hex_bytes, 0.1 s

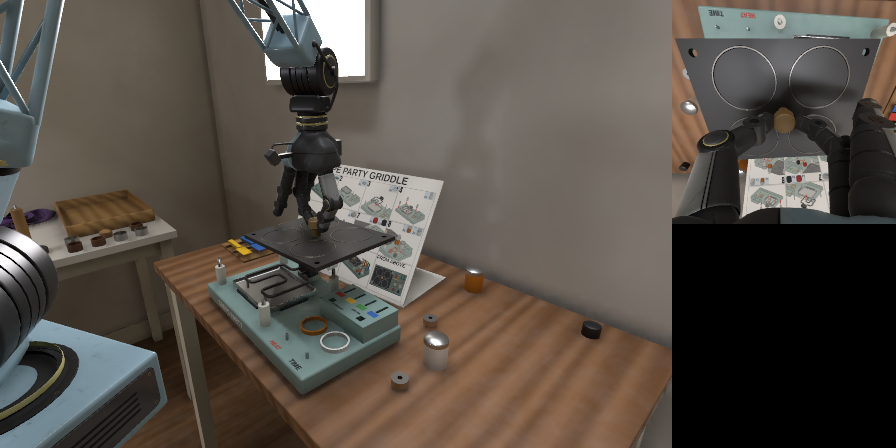R -49 259 750, -1 100 1, -61 -2 79, 22, tips 0 -24 175, 30 103 173, 0 21 177, -30 95 176. Base. Camera 484, -1 34 94, 100 3 0

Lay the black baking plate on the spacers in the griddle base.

842909857800800800F3B800800800800800800800800800800800800800800800
